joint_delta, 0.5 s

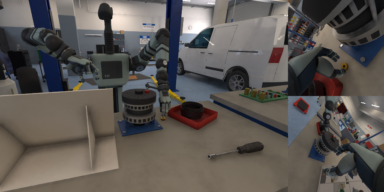R joints 150 48 42 107 21 -36 -73, 486 -138 240, 10 19 -98, 40 89 22, 57, tips 12 5 104, 20 74 105, 6 74 105, -8 34 55. L joints 140 22 12 113 12 8 -23, 539 213 45, 0 -2 -100, -99 15 -1, 35, tips 13 -15 104, 20 -63 105, 5 -63 105, -8 -34 56. Torso joints 622. Base. Camera 1184 -105 384, -90 29 -33, 31 95 1

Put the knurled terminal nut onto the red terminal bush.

R499499500499500500500501t500500500m500500500r500500500 L482501498494492511494499t500500500i500501500m500499500r500500500 B500500500
